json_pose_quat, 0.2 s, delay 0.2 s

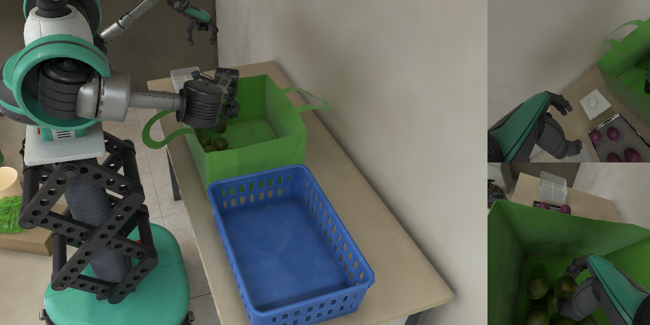R 432 125 88, -28 -20 -94, 48 82 -32, 44, tips 15 15 124, 24 72 125, 6 74 126, -10 42 56, -22 42 51. L 446 388 268, -1 0 -100, -100 1 1, 57, tips 15 -11 124, 24 -82 126, 6 -83 125, -10 -41 66, -21 -40 59. Base. Camera 146 -1065 990, 22 72 -66, 95 -30 0
{"right": {"position": [0.432, 0.125, 0.088], "rotation": [0.112, -0.267, -0.947, 0.136], "gripper": 0.044, "thumb": [0.015, 0.015, 0.124], "index": [0.024, 0.072, 0.125], "middle": [0.006, 0.074, 0.126], "ring": [-0.010, 0.042, 0.056], "little": [-0.022, 0.042, 0.051]}, "left": {"position": [0.446, 0.388, 0.268], "rotation": [0.006, 0.703, -0.711, -0.004], "gripper": 0.057, "thumb": [0.015, -0.011, 0.124], "index": [0.024, -0.082, 0.126], "middle": [0.006, -0.083, 0.125], "ring": [-0.010, -0.041, 0.066], "little": [-0.021, -0.040, 0.059]}, "base": [0.000, 0.000, 0.000]}

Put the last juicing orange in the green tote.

{"right": {"position": [0.429, 0.156, 0.032], "rotation": [0.107, -0.268, -0.948, 0.133], "gripper": 0.031, "thumb": [0.015, 0.014, 0.124], "index": [0.024, 0.073, 0.125], "middle": [0.006, 0.075, 0.126], "ring": [-0.010, 0.041, 0.056], "little": [-0.021, 0.041, 0.052]}, "base": [0.000, 0.000, -0.001]}
